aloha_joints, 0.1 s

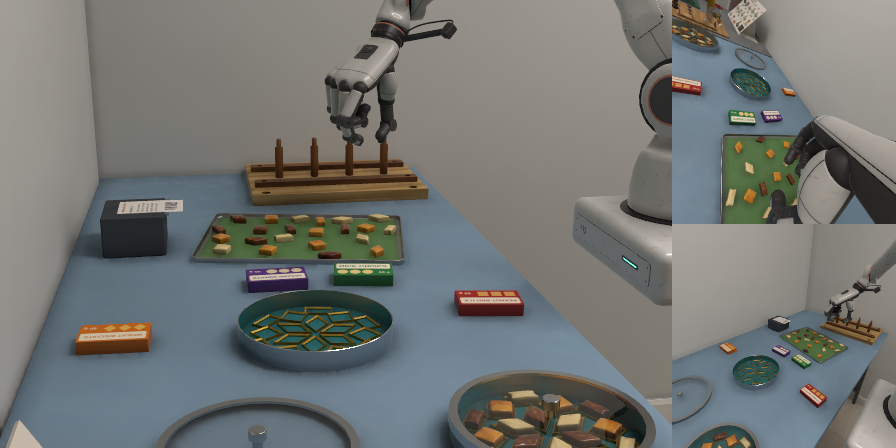R joints 56 29 91 16 83 -137, 474 -381 175, 0 0 -100, 77 64 0, 28, tips 22 30 159, 24 97 157, 9 62 106, -14 57 94, -30 55 85. Torso joints 529. Base. Camera 777 1225 526, -14 -94 -30, -99 15 0
[0.978, 0.509, 1.587, 0.277, 1.440, -2.387, 0.20, 0.022, 0.030, 0.159, 0.024, 0.097, 0.157, 0.009, 0.062, 0.106, -0.014, 0.057, 0.094, -0.030, 0.055, 0.085, 0.529, 0.000, 0.000, 0.000]

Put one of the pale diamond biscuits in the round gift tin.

[0.977, 0.510, 1.586, 0.276, 1.441, -2.386, 0.17, 0.023, 0.033, 0.154, 0.024, 0.095, 0.157, 0.008, 0.061, 0.106, -0.014, 0.057, 0.094, -0.030, 0.056, 0.085, 0.529, 0.000, 0.000, 0.000]
